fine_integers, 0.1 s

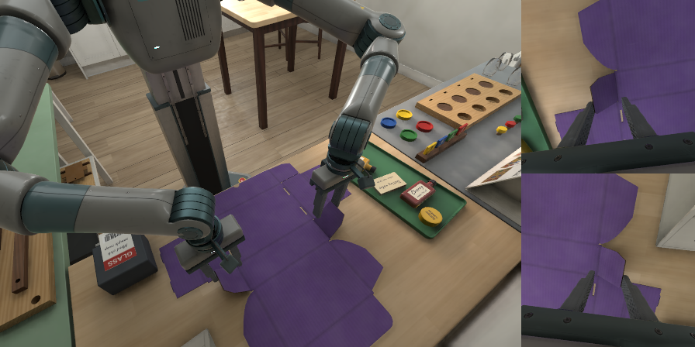R 613 -162 62, 1 7 -100, 0 -100 -7, 55. L 614 156 61, 0 -6 -100, -1 -100 6, 56. Base. Camera 877 -192 674, -58 32 -75, 53 85 -5
61253,-16228,6150,-30753,44,-77,5548,61396,15585,6146,30800,-88,-1,5614,0,0,0

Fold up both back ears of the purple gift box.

61239,-12251,8253,-29956,53,-71,5494,61474,11660,8307,29958,-86,-33,5562,-18,-21,-5
